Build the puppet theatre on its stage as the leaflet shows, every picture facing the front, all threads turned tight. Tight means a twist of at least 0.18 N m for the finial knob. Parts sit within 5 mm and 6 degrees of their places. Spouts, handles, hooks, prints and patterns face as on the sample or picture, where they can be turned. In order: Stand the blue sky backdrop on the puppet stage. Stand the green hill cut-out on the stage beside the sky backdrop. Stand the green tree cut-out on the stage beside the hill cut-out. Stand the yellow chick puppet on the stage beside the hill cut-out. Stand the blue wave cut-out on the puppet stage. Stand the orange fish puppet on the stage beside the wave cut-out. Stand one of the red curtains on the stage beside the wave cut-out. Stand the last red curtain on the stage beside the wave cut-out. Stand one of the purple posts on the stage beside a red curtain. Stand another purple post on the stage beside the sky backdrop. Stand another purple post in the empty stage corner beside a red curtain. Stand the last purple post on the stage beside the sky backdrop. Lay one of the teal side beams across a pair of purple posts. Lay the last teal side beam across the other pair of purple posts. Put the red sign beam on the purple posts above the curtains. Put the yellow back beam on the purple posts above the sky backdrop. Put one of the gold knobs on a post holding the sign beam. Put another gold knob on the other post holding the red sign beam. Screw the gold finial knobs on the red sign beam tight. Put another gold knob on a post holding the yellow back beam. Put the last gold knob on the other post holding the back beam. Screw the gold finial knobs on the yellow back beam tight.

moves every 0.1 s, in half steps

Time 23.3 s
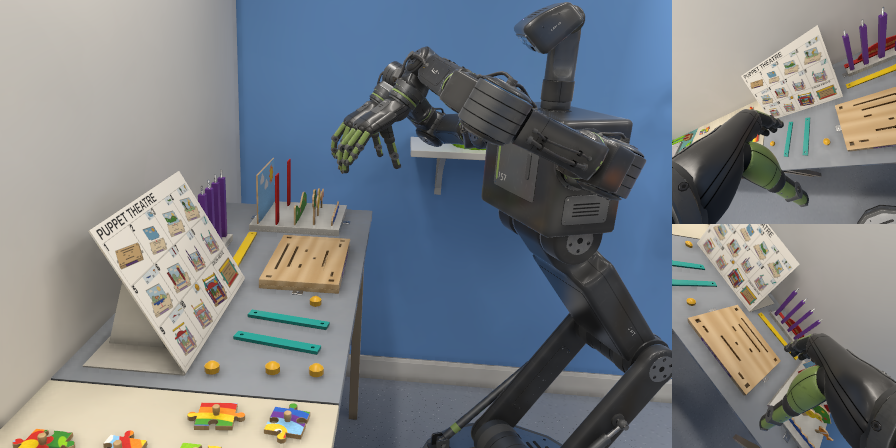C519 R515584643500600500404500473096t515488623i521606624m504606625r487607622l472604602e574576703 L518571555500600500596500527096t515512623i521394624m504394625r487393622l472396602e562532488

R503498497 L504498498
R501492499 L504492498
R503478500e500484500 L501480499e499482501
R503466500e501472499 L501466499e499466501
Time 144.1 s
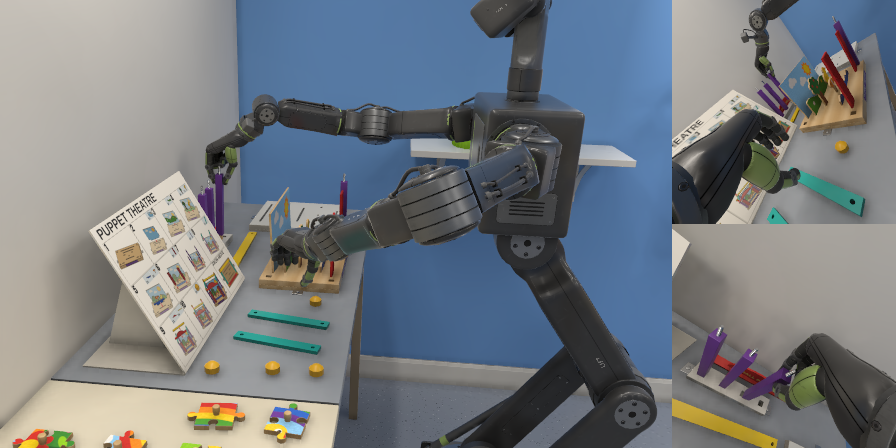C519 R425603637490599500401490510004t515532624i516558625m507544564r491541558l479540552e528567654 L483623534479591537544542421045t515483624i521423625m504423625r488422622l473421609e535556438

R588490540492500509500
R606496546491500510500
R612496548489500512500r500501499l500501499
R613496547488500511500
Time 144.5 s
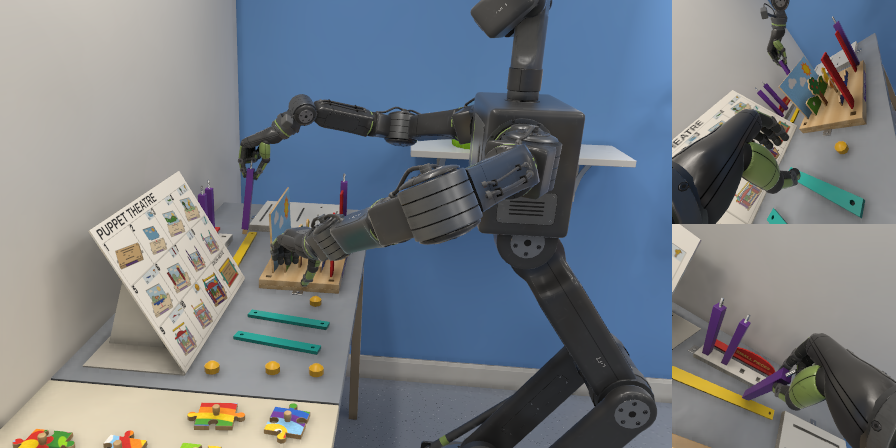C519 R446601647481598494402482511005t515532624i516558625m507545563r490542557l478541551e550572674 L483622535479591537544542421045t515483624i521423625m504423625r488422622l473421609e535556438

R612496545488500511500
R609496546489500512500
R606496543488500511500
R591502527489500509500
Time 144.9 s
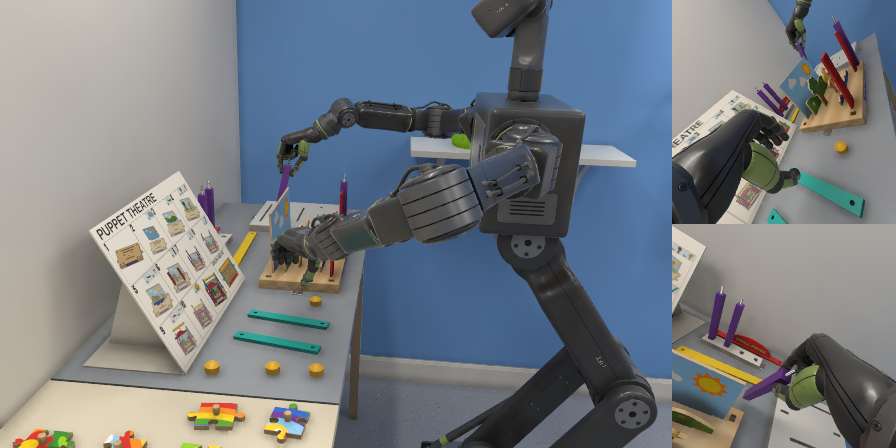C519 R469600656472595486404474514005t515532624i516558625m507545563r490542556l478542550e578568687 L483622535479591537544542421045t515483624i521423625m504423625r488422622l473421609e535556438

R569508510493500507500
R536514492496500504500
R509516481
R499510483
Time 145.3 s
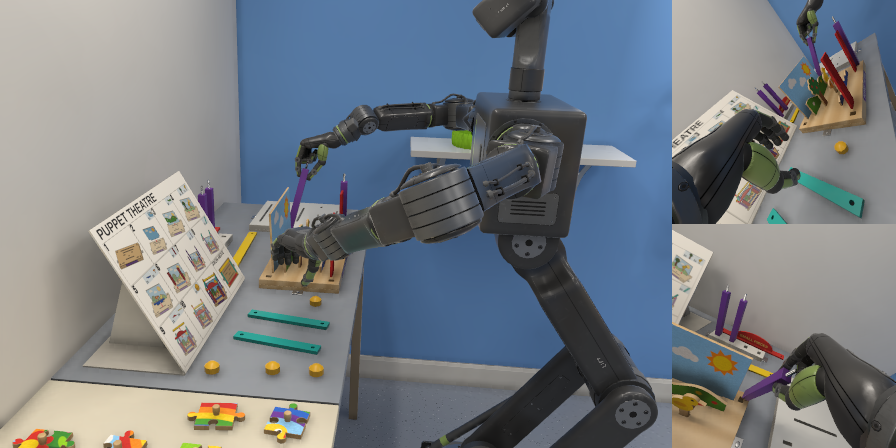C519 R478603656468593483406470515005t515532624i516558625m507545563r490542556l478542550e588563689 L483622535479591537544542421045t515483624i521423625m504423625r488422622l473421609e534555438

hold
hold
hold
R500504500497502497500
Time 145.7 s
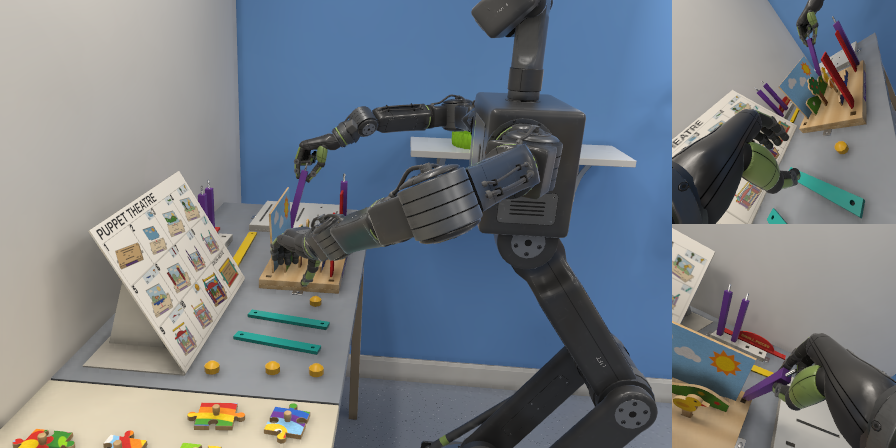C519 R478604655468593483406471515005t515532624i516558625m507545563r490542556l478542550e588564689 L483622535479591537544542421045t515483624i521423625m504423625r488422622l473421609e535555438

R497510500494504495500
R503508503
R509504505
R507500501503500497500
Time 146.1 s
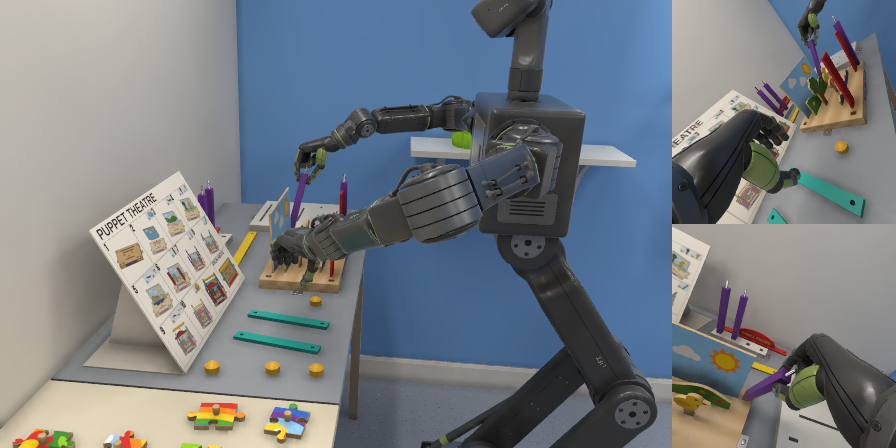C519 R478606656470594481405474517005t515532624i516558625m507545563r490542556l478542550e588564689 L483623535479591537544542421045t515483624i521423625m504423625r488422622l473421609e535555438

R498498496505500494500
R481494483512498487500e451518492
R464492471520496478500e417526483
R457496462522498472500
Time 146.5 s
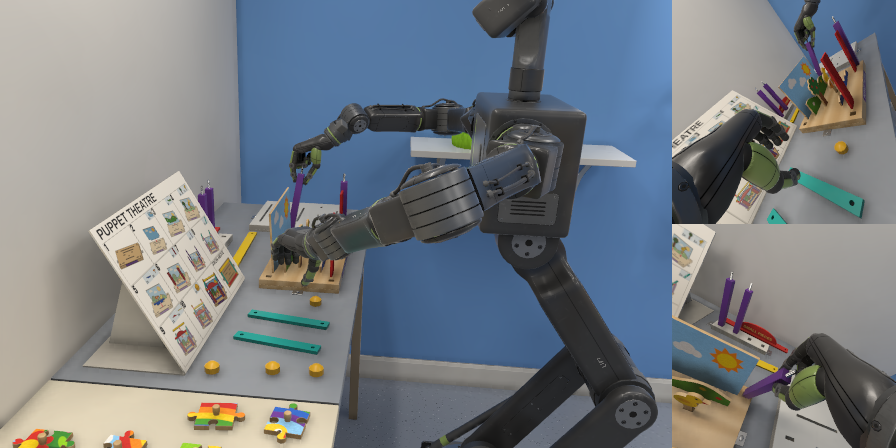C519 R475606653481597489403482514005t515532624i516558625m507545563r490542556l478542550e578568687 L483622535479591537544542421045t515483624i521423625m504423625r488422622l473421609e535555438

R461500463521498473500
R477502477513498485500
R495502493
hold
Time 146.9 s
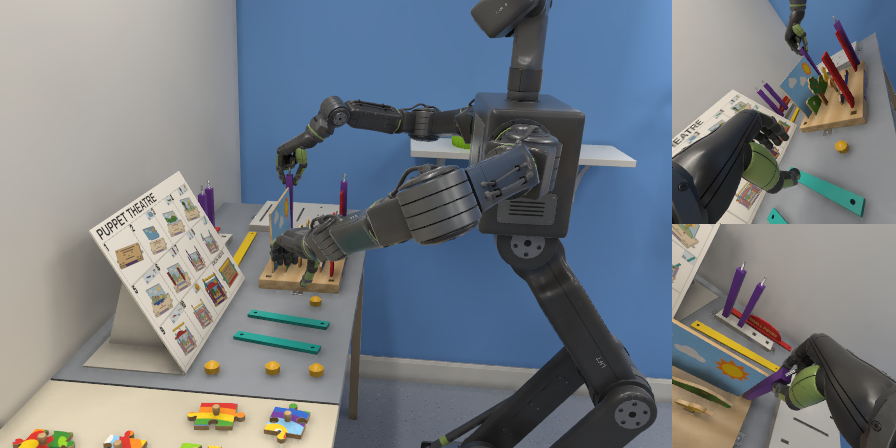C519 R469605648493600498401493512005t515532624i516558625m507545563r490542556l478542550e564571682 L483623534479591537544542421045t515483624i521423625m504423625r488422622l473421609e535555438

hold
R501508501501502499500t506533485i507469484r500501500
R500514500t506535483i507467481
R501518499t506536483i507466481
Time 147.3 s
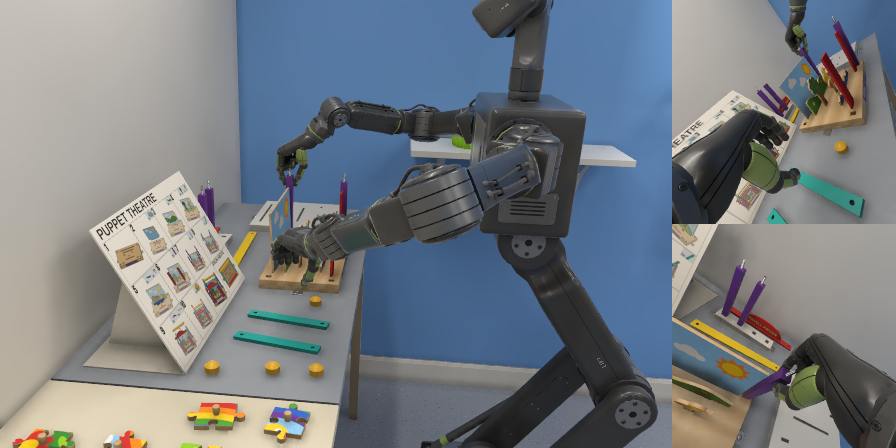C519 R469606648493600499401493512004t515532624i516558625m507545563r490543556l478542550e564571682 L483622535479591537544542421045t515483624i521423625m504423625r488422622l473421609e535555438

R501522501
R503524503
R503524503
hold
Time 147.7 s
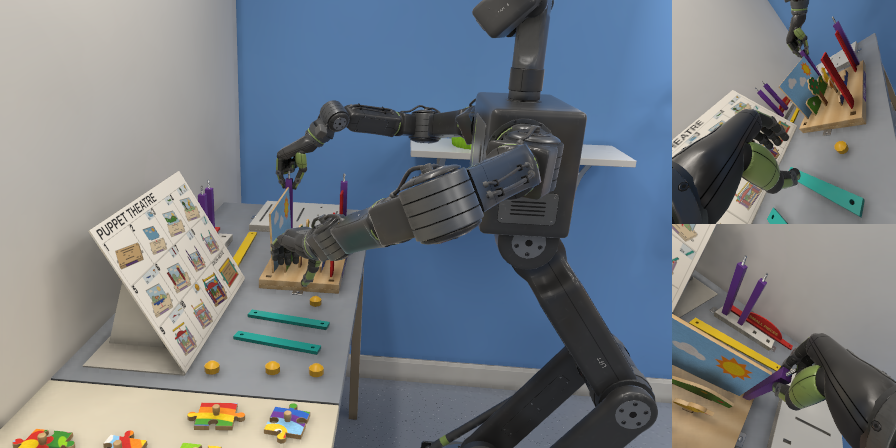C519 R469608648493600499401493512004t515533624i516558625m507545563r490543556l478542550e564572682 L483622534479591537544542421045t515483624i521423625m504423625r488422622l473421609e535555438

hold
R504510501
R504502501
R503496500
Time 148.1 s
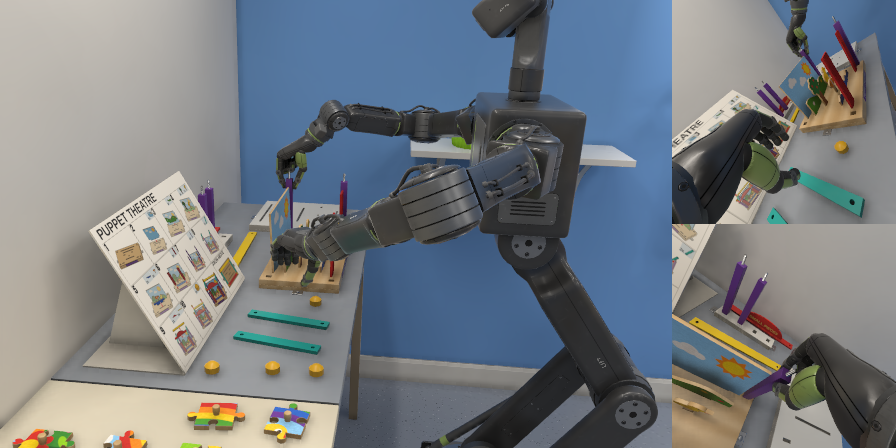C519 R469608648494600499401494512004t515532624i516558625m507545563r490543556l478542550e564572682 L483623535479591537544542421045t515483624i521423625m504423625r488422622l473421609e534556438

R503492500499500499500
hold
hold
hold
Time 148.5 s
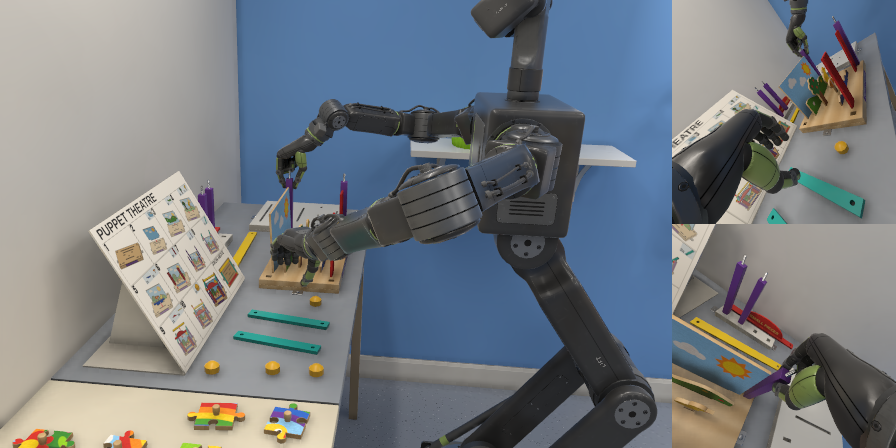C519 R469608648494600498401495512004t515532624i516558625m507545563r490543556l478542550e564571682 L483623535479591537544542421045t515483624i521423625m504423625r488422622l473421609e535555438

R503496500t503519493i503481492
Rt500500499i500499500
R503498500t500498500i500502500
R501496499t500497500i500504500
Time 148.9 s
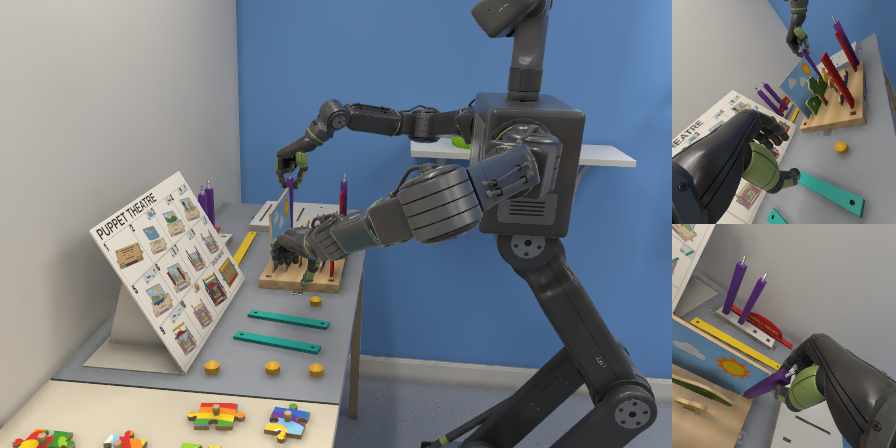C519 R469608648494600498401494512008t515529624i516560625m507545563r490543556l478542550e564571682 L483622535479591537544542421045t515483624i521423625m504423625r488422622l473421609e535555438

R501480499t501491500i500511500m500500502r500499502l500499501
R501460499t501486500i500516500m500497504r500500504l501498505
R503444500t500490500i499512500m500499507r500499503l500498504
R496436496t499496500i499505500m500500506r500498506l501498506
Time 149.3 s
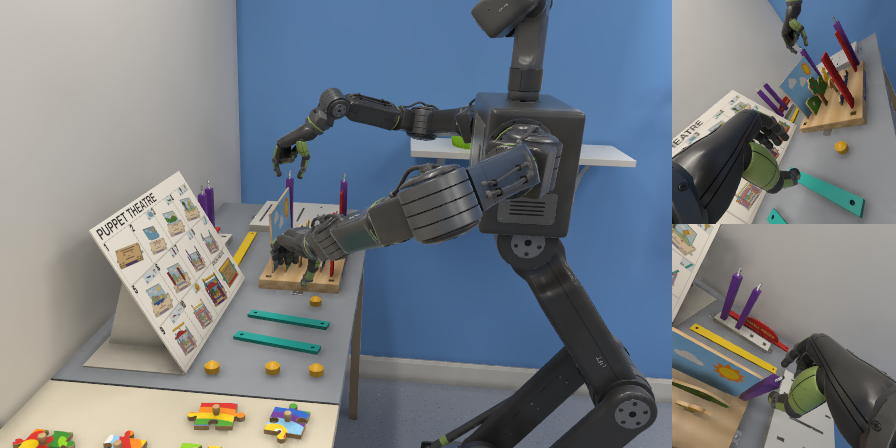C519 R469599649494600498401494513027t515518624i515575625m507543568r490542560l478540555e563569682 L483622535479591537544542421045t515483624i521423625m504423625r488422622l473421609e535555438

R466450478m499501506r500498505
R432470462501498501500m499500504r500499505l501500504
R410488450m500500503r500500502l500500502
R400498444503500503500r500500502e408498432
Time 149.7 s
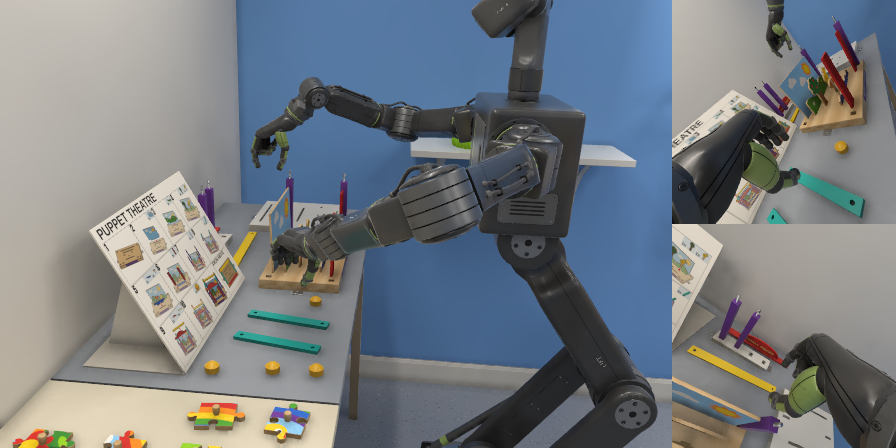C519 R453593640494600499401494512026t515518624i515575625m506543573r490540565l479539559e548569674 L483623535479591537544542421045t515483624i521423625m504423625r488422622l473421609e535555438

R394500441e410490423
R396498443502498504500
R399498443502498504500
R405502448502498504500
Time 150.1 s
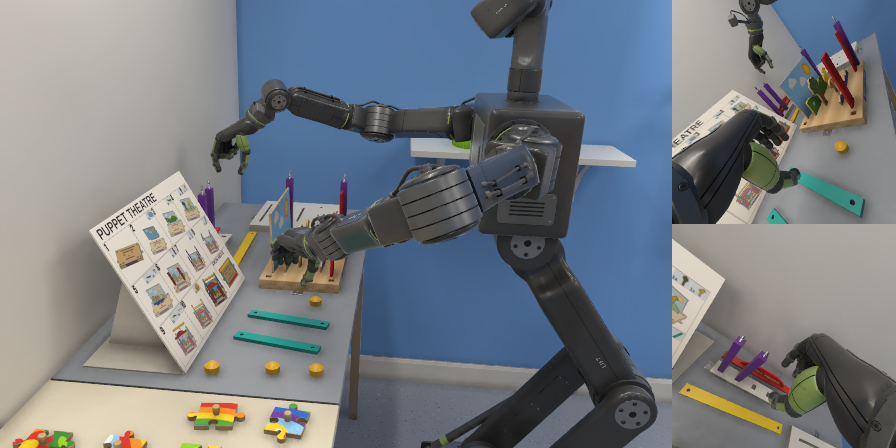C519 R430594627493600500401493510026t515518624i515575625m506543574r490540566l478539559e529566655 L483622535479591537544542421045t515483624i521423625m504423625r488422622l473421609e535555438

R425518461
R452534476503500503500
R480548490
R497554500
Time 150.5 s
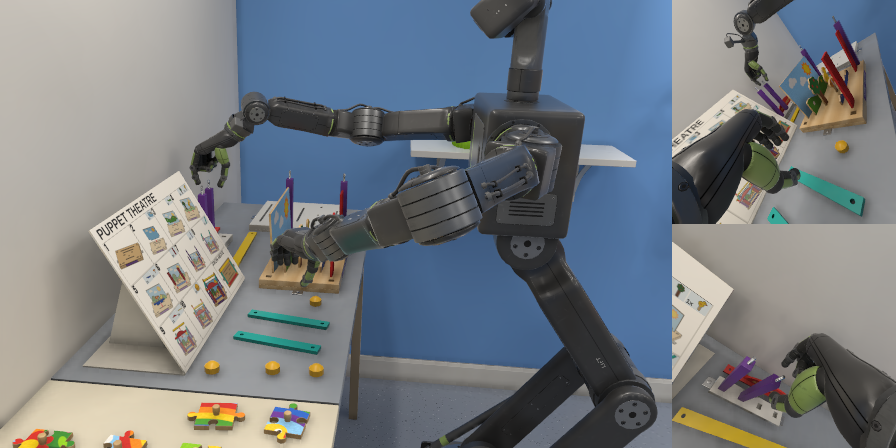C519 R420602622493600501401492510026t515518624i515575625m506543574r490540566l478539559e521566641 L483623534479591537544542421045t515483624i521423625m504423625r488422622l473421609e535555438

R502548504
R503534503
R503518500
hold
